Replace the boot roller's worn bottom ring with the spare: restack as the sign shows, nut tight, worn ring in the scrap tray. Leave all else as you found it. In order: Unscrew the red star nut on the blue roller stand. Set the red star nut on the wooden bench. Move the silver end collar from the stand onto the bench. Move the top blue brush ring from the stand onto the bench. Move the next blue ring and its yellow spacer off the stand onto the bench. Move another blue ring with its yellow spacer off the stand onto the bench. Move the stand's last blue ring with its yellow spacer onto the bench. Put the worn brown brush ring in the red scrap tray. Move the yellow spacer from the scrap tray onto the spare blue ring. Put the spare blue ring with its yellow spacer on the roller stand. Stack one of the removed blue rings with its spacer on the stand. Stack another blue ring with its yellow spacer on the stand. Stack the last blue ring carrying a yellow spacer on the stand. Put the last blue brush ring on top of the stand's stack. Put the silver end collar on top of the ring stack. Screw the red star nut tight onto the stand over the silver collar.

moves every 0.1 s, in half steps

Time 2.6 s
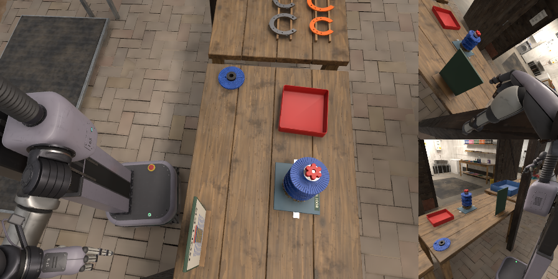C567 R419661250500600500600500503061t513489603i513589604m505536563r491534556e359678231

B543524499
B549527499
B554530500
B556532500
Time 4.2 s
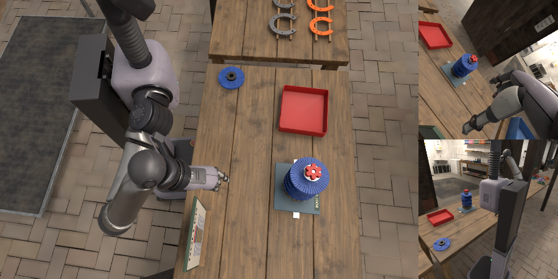C567 R485662289499600500600501503061t513489603i513589604m505536563r491534556e423678271

hold
hold
hold
hold
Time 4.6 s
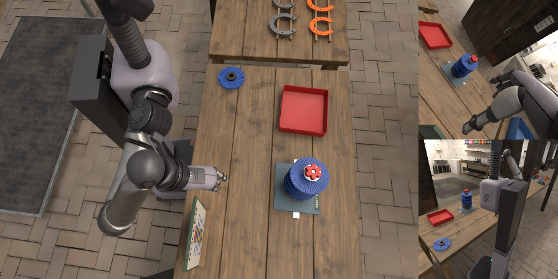C567 R485661289500600500600500503061t513489603i513589604m505536563r491534556e423678270

hold
hold
R507500505502500502500
R517500508504500503500
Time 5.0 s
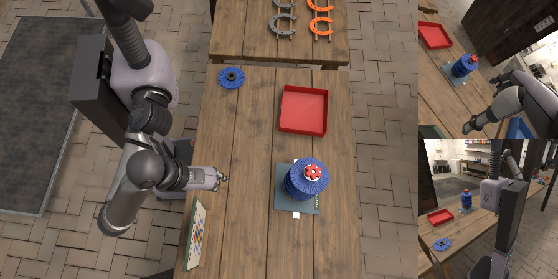C567 R485661289499600500600501503061t513489603i513589604m505536563r491534556e424678270

R530500515509502507500
R543500521515504510500e543486487
R558504529520504516500
R573506538523508521500
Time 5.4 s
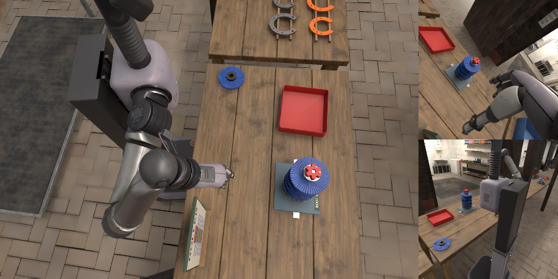C567 R490662292494600508600506502061t513489603i513589604m505536563r491534556e429676269

R586512546523510527500
R595516557524516533500
R603524566523520540500
R608534578517526544500
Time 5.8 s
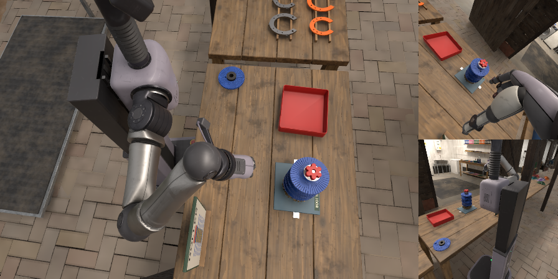C567 R504664301478595522597524496061t513489603i513589604m505536563r491534556e443668267

R611544585512532549500e625444515
R610556592502540552500e626438527
R604566594492548551500e626432541
R598578591480556551500e623430556
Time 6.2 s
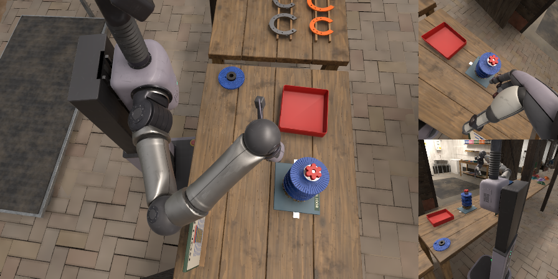C567 R521672315457584532583551479061t513489603i513589604m505536563r491534556e464659271

R591586586469560546500e621434568
R583592575458564537500e617436583
R576596561449568528500e608442592
R568594546440570517500e597444601
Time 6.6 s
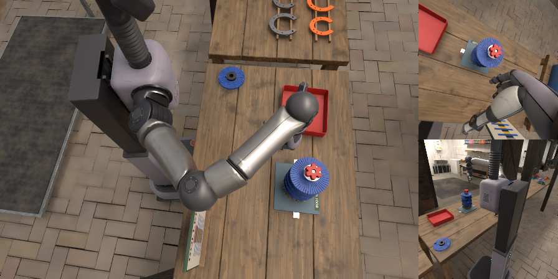C567 R535687328448579532556560442061t513489603i513589604m505536563r491534556e484648284

R564584529434568506500e586448609
R560572513431566494500e574454612
R556556499427560483500e562460611
R555540489428556474500e552466611
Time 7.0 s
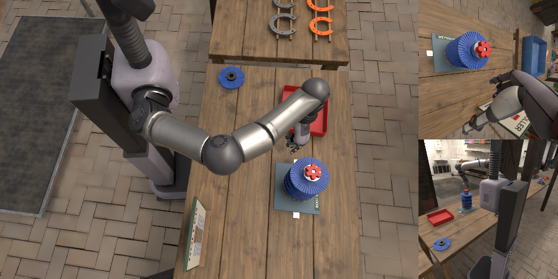C567 R546700331457589518527531409061t513489603i513589604m505536563r491534556e497640302

R552524484432548468500e541470608
R550508480437542463500e532476601
R546494480443534461500e523482592
R542484483449528462500e516486581
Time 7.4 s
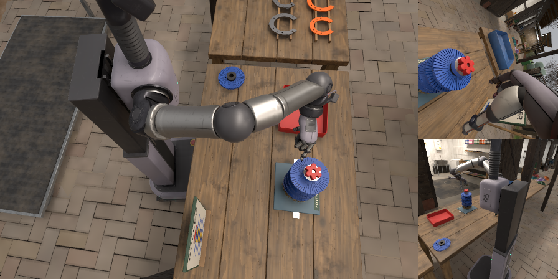C567 R555703327476597492504493400061t513489603i513589604m505536563r491534556e503636319

R537478488458522465500e512490569
R529476490466516468500e509492555
R522480495475510475500e505494542
R514486496482506484500e501496528
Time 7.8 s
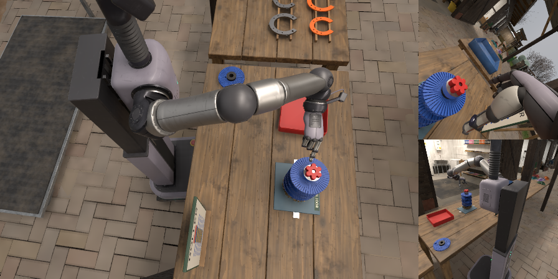C567 R561700324493596473490473404061t513489603i513589604m505536563r491534556e504634328

R506490499491504491500
hold
hold
hold
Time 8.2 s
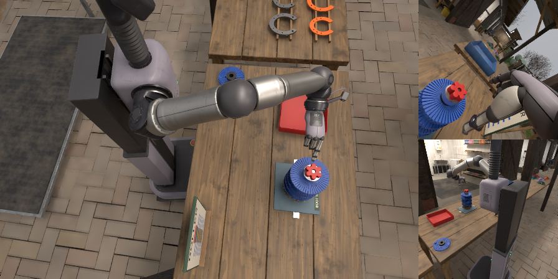C567 R563699324496595470488469406061t513489603i513589604m505536563r491534556e504634330

hold
hold
hold
R496496502
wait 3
R500502496504506500500t500503501i500497501
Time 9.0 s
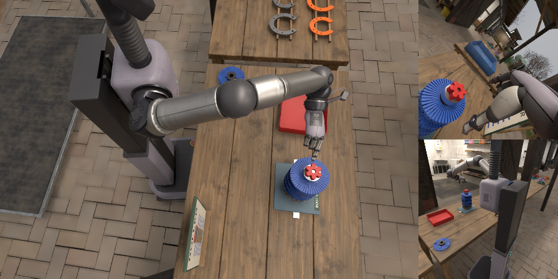C567 R562699324496595470488469406061t513489603i513589604m505536563r491534556e504634330

R503510488508514499500t500511501i500490501
R505520475514524496500t500510503i500491503m500500499r500500499
R508528467518530496500t500503500i500497500r501500500
R509532461519534494500t500504501i500494501r500500499
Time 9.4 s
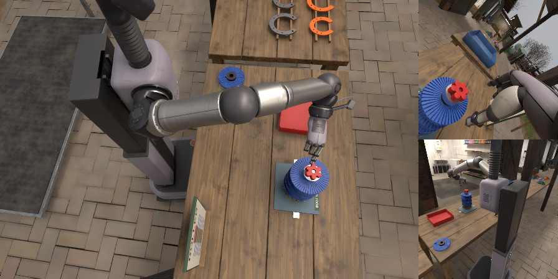C567 R564702320494597478475477406048t513498605i513580607m505536562r492534555e506637328

R509534459521538491500t501520500i501478500m500500498r500500498
R509536459521538489500t501537497i502465495m501500497
R507536459521538489500t502539493i503464490r500500498
R507538461519536490500t500484499i499520499m500500502r500500502
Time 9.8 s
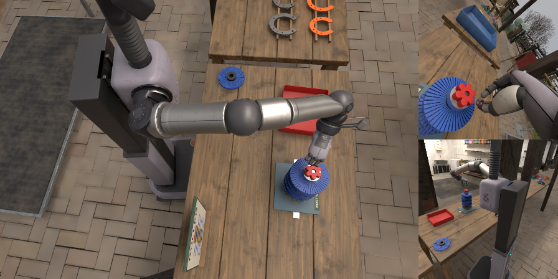C567 R566709314496599491454490412000t514533603i515543602m506536559r492534553e508644323

R508540465517534490500t499485501i498518502
R507544471513528490500t499477501i498524502m500500502
R504546479509520493500t499484499i499515499m500500501
R501544490505512495500
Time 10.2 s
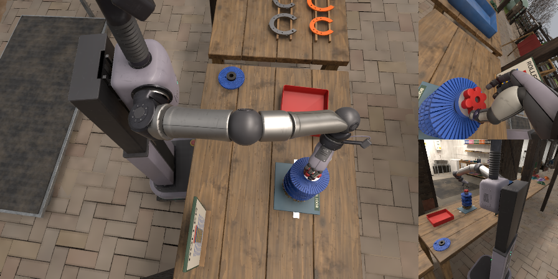C567 R567716309499600499441498419038t512505605i512575606m505536562r492534556e509650320

R500540496
R498528500
hold
hold
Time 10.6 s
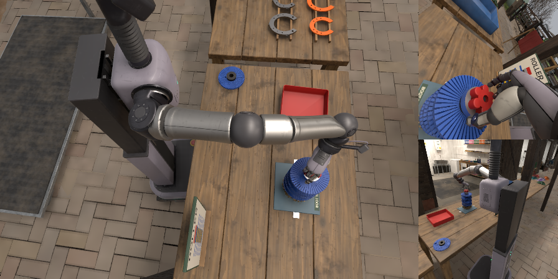C567 R567721309500600500440500420046t512500604i512579605m505536562r492534556e510653320

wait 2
R498496504t500504500i500496500
Rt500505500i500495500
R501494506i500495500
Rt500504500i500495500
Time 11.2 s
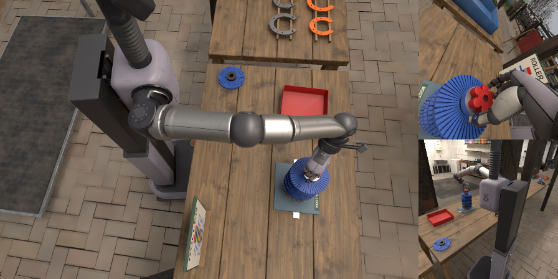C567 R567721309500600500440500420039t512504604i512574605m505536562r492534556e510653320

Rt500504500i500495500
Ri500495500
Rt500504500i500495500
Ri500495500
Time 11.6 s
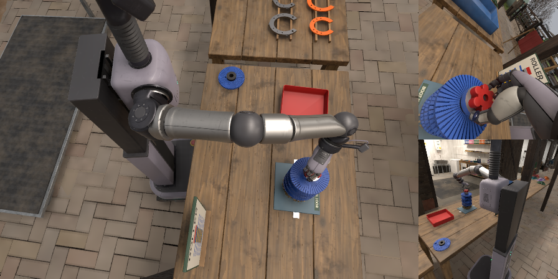C567 R567720309500600500440500420032t512508604i512568605m505536562r492534556e510653320

Rt500504500i500495500
Rt500504500i500495500
Rt500504500i500498500
R498498502500494500500t500504500i501500500
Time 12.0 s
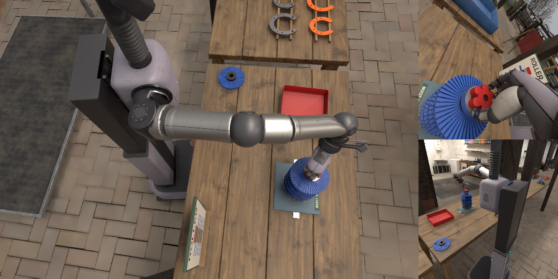C567 R567720309500600500440499420026t512512604i512564605m505536562r492534556e510653320

R498498502500466500500t500504500
R498498502500432500500t501507499i501491499
R496498500500406498500t502520496i503476494m500500498r500500498
R496498502500394498500t502533490i505465487m500500497
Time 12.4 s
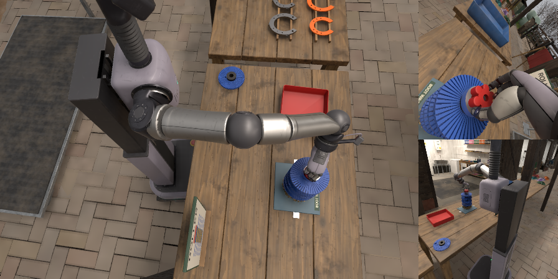C567 R567720309500600500465500406023t513514604i512563605m505536562r492534555e507647316

R498496502500390500500t503538485i506462483r500500497
R498496504500388500500t502535488i505468487m500500497
R498496504500388500500t503536487i505468486r500500498
R498496504500388500500i505467486m500500497r500500498e444468440
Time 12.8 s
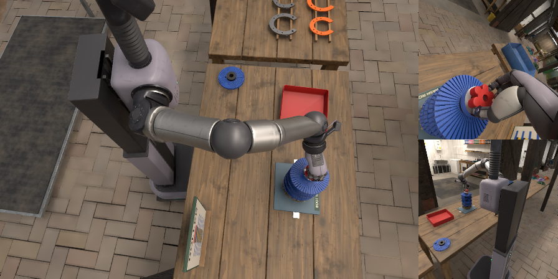C567 R567720309500600500527500404020t513515605i512560605m505536558r492534552e499639307

R497496504500388500500t503538485i507465484r500500498
R497496504498394500500t503539483i507464482m500500497r500500498
R497496504498424500500r500500498
Ri507463482m500500498r500501498
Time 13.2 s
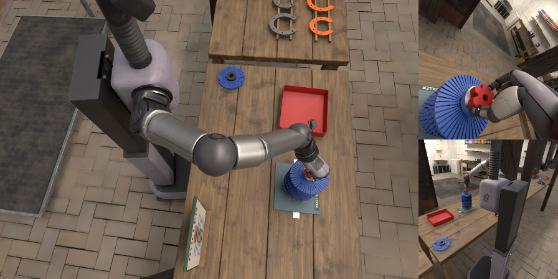C567 R567720309500600500575500434020t514516604i512561605m505536555r492534550e491636297

R496496502500484500500
hold
Rt502537484m500501499r500501499
hold
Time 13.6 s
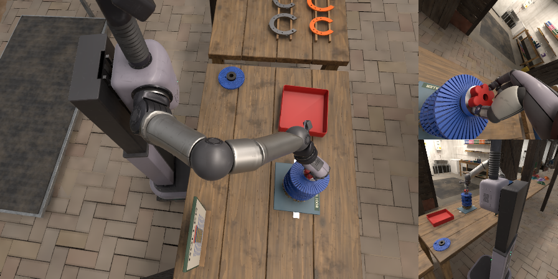C567 R567720309500600500580500440020t514517604i512561605m505537553r492536548e490636296

R497498504t500520495i503479494
R495500507500504500500t500501500i500500501m500499501r500499501
R491500509t500499500i500501500
R487500512t500498500i500502500
R484500514t501496499i500501499
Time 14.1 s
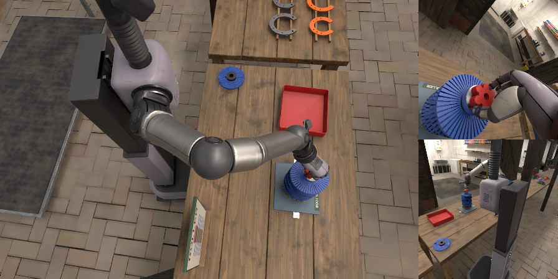C567 R567720310500600500579500438024t513515604i512567606m505536554r492535549e490636296

R484500514t500491500i500504500m500500502r500500502
R484500514t500486500i501511500m500500505r500499504
R483500512t499485500i501515499m500500505r500499505
R488500516500502500500i502513499m500500505
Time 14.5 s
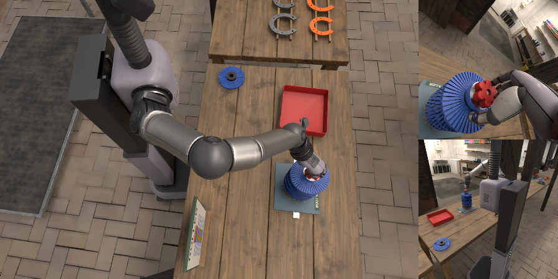C567 R564720312500600500579500438044t513502604i512581605m505536558r492534552e489635296

R496500521500504500500t499495500i502509498r500500503
R501498528500506500500t500499500i502503499m500501503
R503498538500508500500i501500500
R497498543500508500500i501497501
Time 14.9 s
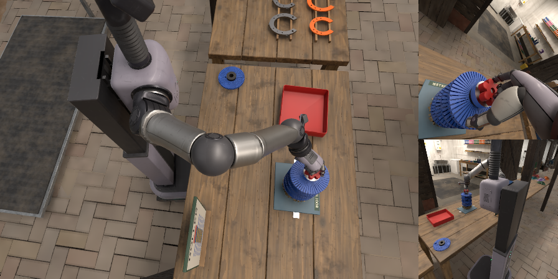C567 R564721315500600500577500436054t513498604i513591603m505537562r492534555e491635299

R487498544500510500500i501495502
R474498537500510500500i501493503
R461498527500510500500i500492503
R455498511500512500500i499489503
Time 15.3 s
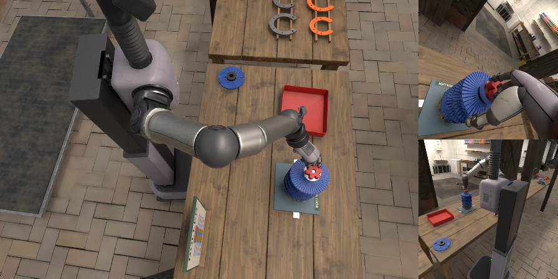C567 R562720321501600500573500432054t513498604i517591603m505537563r492534555e492633302

R453498494500512500500i496488503
R459500475500514502500i495491502
R473500463500514502500i495495500
R491500457500514502500i495500499
